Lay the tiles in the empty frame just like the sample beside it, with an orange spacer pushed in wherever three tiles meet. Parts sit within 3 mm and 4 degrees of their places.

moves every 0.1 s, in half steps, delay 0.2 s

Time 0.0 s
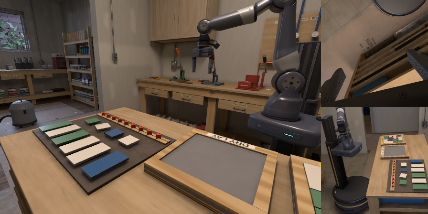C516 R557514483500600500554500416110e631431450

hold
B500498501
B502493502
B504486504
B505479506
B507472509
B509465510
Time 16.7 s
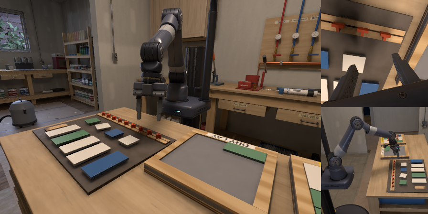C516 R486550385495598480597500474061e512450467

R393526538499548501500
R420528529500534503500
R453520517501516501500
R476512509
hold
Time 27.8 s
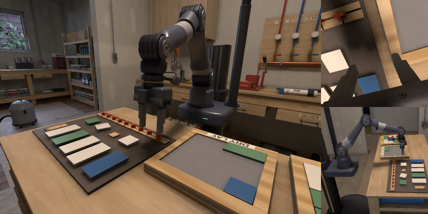C516 R490550365497600495576499435061e531457434

R441530554
R462524533501500499500
R483514517
hold
hold
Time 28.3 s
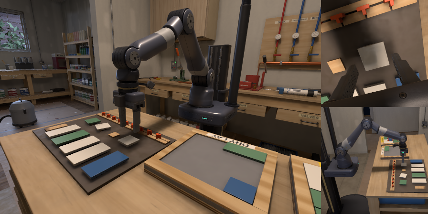C516 R473557379501600499576499435061e520459438

hold
hold
hold
R501498501
R503498500
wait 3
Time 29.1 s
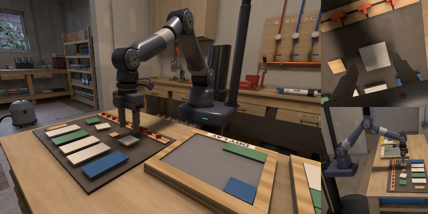C516 R473557379501600499576499435061e520460438

R497510500
R496524498
R496530498
R499530501
R500528503
R501524501
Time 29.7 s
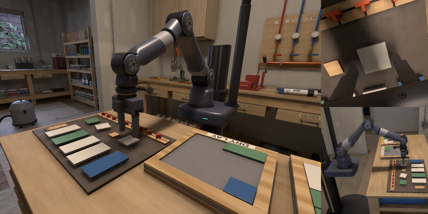C516 R472562378501600499576499435061e518462437

R501516501
R501508501
hold
hold
R500498503500502500460
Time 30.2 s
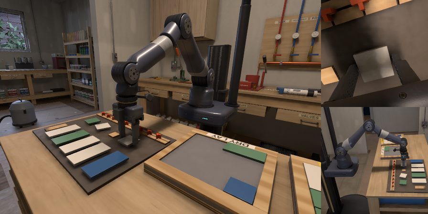C516 R472568379501600500576499435061e517465435

R500498503500502500460
R499498501500500500460
R500498500500500500490
R501498501500500500490
R500498503499500501490
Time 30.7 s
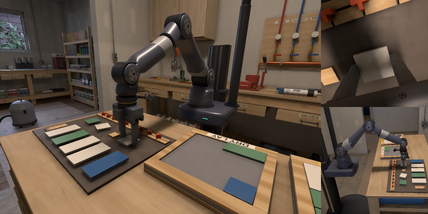C516 R472568379501600500575499434054e517465435

R500498503
R500498503500500500500
hold
hold
R501498501
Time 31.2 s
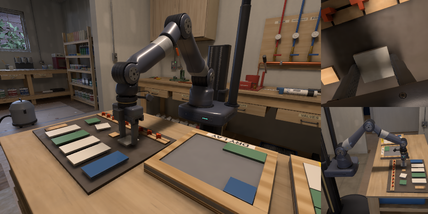C516 R472568379500600499575499434054e517465435

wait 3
R500490503
R501478501
R504460499
R512444492
R532432475500498500500
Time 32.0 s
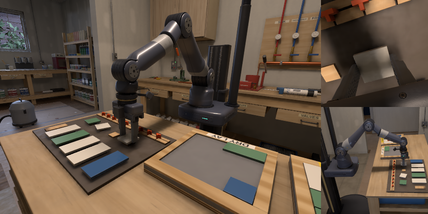C516 R472565378500600499575499434054e518464436

R556432458
R575448442500498500500
R585470433500498500500
R591486427500498500500
R592496429
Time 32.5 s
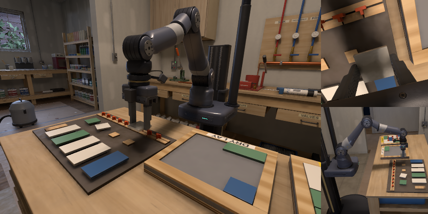C516 R486549367500600500576500435054e526459435

R591504430499498499500
R588510430
R582520436499498499500
R569524445500496500500
R548524463
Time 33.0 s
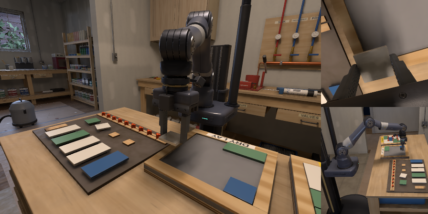C516 R511550347500600500577500437054e537464424

R530522477
R514512492
hold
hold
hold
